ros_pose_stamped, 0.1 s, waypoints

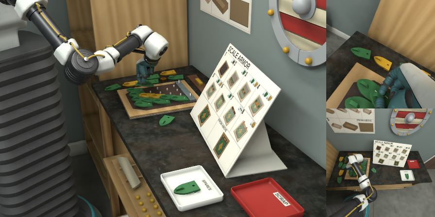R 376 -334 61, -15 8 -98, 48 88 0, 0, tips 17 36 107, 19 54 108, 6 45 63, -10 42 56, -22 42 51. Base. Camera -688 -1567 748, 62 65 -44, 71 -71 -4
pose: {position: {x: 0.3760, y: -0.3337, z: 0.0613}, orientation: {x: -0.249, y: -0.965, z: -0.021, w: 0.085}}
gripper: {position: 0.0000}
thumb: {thumb_x: 0.0171, thumb_y: 0.0361, thumb_z: 0.1066}
index: {index_x: 0.0188, index_y: 0.0545, index_z: 0.1082}
middle: {middle_x: 0.0065, middle_y: 0.0449, middle_z: 0.0627}
ring: {ring_x: -0.0105, ring_y: 0.0424, ring_z: 0.0560}
little: {little_x: -0.0219, little_y: 0.0418, little_z: 0.0512}
base: {forward: 0.0000, left: 0.0000, turn_left: 0.000}

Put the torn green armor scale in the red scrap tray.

pose: {position: {x: 0.3763, y: -0.3339, z: 0.1096}, orientation: {x: -0.246, y: -0.966, z: -0.023, w: 0.079}}
thumb: {thumb_x: 0.0194, thumb_y: 0.0450, thumb_z: 0.1016}
index: {index_x: 0.0207, index_y: 0.0455, index_z: 0.1023}
ring: {ring_x: -0.0107, ring_y: 0.0425, ring_z: 0.0556}
little: {little_x: -0.0219, little_y: 0.0418, little_z: 0.0502}
base: {forward: -0.0001, left: -0.0001, turn_left: 0.000}
